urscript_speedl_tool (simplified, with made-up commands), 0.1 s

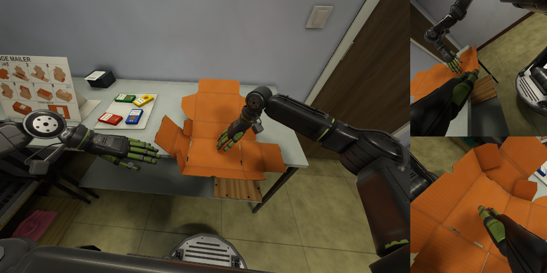R 156 489 379, 42 90 -6, -90 43 12, 28, tips 56 104 74, 27 143 96, 7 150 105, -18 144 97, -40 124 84. L -255 430 245, 3 100 0, -99 3 -14, 29, tips 55 -104 74, 27 -143 97, 5 -153 102, -18 -145 97, -39 -121 88. Base. Head 6 49. Camera 1350, 0 75 66, 100 0 0

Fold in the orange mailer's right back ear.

right: speedl(in_tool([0.001, -0.037, -0.041, -0.03, -0.01, 0.02]), a=5)
right: rq_move(184)
right: set_thumb([0.000, 0.000, 0.000])
right: set_index([0.000, 0.000, 0.000])
right: set_middle([-0.006, 0.006, -0.012])
right: set_ring([0.000, 0.000, 0.000])
right: set_little([0.000, 0.000, 0.000])
left: speedl(in_tool([-0.097, -0.138, -0.111, -0.42, 0.00, 0.29]), a=5)
left: rq_move(177)
left: set_thumb([0.000, 0.000, 0.000])
left: set_index([0.000, 0.000, 0.000])
left: set_middle([0.000, 0.000, 0.000])
left: set_ring([0.000, 0.000, 0.000])
left: set_little([0.000, 0.000, 0.000])
set_base([0.000, 0.000, 0.00])
set_head([0.00, 0.00])
